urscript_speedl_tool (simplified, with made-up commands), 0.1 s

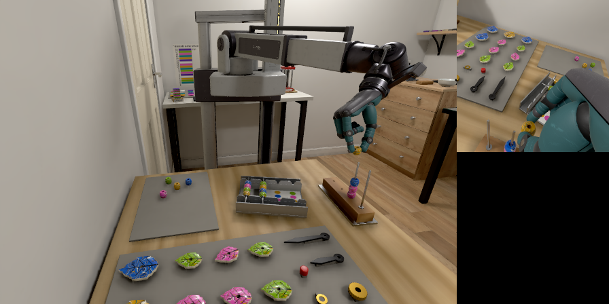R 294 215 510, 5 90 -42, -99 1 -11, 0, tips 15 36 122, 16 64 122, 7 33 75, -8 30 68, -17 31 60. Camera 372, -1 40 92, 100 2 0

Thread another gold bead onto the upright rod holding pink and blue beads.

speedl(in_tool([0.000, 0.000, 0.000, 0.00, 0.00, 0.00]), a=5)
rq_move(255)
set_thumb([0.000, 0.000, 0.000])
set_index([0.000, 0.000, 0.000])
set_middle([0.000, 0.010, 0.009])
set_ring([0.003, -0.011, 0.010])
set_little([0.001, -0.001, 0.015])
